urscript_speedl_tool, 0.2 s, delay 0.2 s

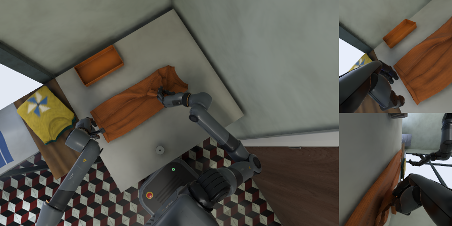R -30 1209 259, -43 59 69, -86 -4 -50, 0, tips 17 44 120, 24 57 125, 6 56 124, -13 50 121. L -344 1167 68, 18 95 -26, 47 -32 -83, 44, tips 17 -17 124, 26 -77 125, 6 -77 125, -15 -77 121. Base. Camera 2049, 0 99 13, 100 0 0

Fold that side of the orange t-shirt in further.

speedl(in_tool([0.003, -0.001, 0.003, 0.00, 0.00, 0.00]), a=5) # right
rq_move(255) # right
set_thumb([0.000, 0.008, -0.003]) # right
set_index([0.000, 0.000, 0.000]) # right
set_middle([0.000, 0.000, 0.000]) # right
set_ring([0.000, -0.005, 0.000]) # right
speedl(in_tool([0.000, 0.000, 0.000, 0.00, 0.00, 0.00]), a=5) # left
rq_move(138) # left
set_thumb([0.000, 0.000, 0.000]) # left
set_index([0.000, 0.000, 0.000]) # left
set_middle([0.000, 0.000, 0.000]) # left
set_ring([0.000, 0.000, 0.000]) # left
set_base([0.000, 0.000, 0.00])
